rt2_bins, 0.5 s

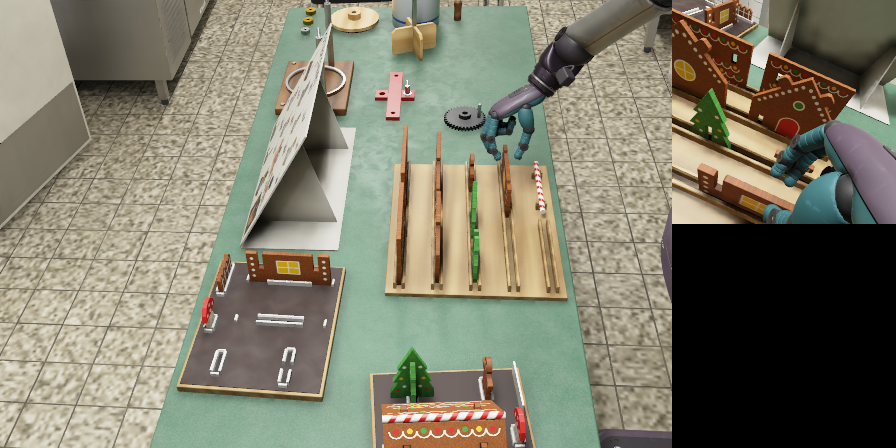R 369 -376 103, 0 31 -95, 100 -1 0, 24, tips 15 27 124, 24 67 125, 6 66 125, -10 40 66, -21 39 60. Base. Camera 521 968 1058, 11 -76 -64, -99 -10 -6

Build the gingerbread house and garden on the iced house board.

0 128 135 105 126 128 130 230 128 131 128 128 123 128 128 124 128 128 128 128 128 128 128 128 128 128
